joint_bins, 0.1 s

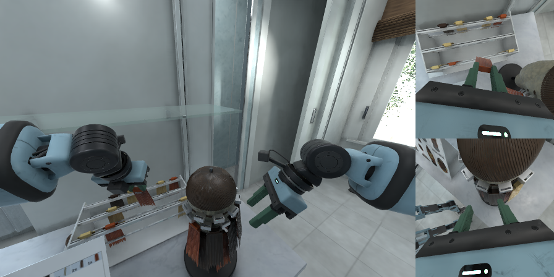R joints 126 56 -86 115 109 -64 -18, 481 -149 290, 14 56 -82, 97 -24 0, 55. L joints 136 43 -95 109 77 -80 -112, 575 183 312, 52 -1 -85, -1 -100 0, 27. Torso joints 392. Base. Camera 212 -7 597, 94 -7 -34, -7 -100 0

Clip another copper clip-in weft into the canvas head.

132 118 132 123 136 121 123 129 131 133 133 135 138 128 115 34 129 128 128 128
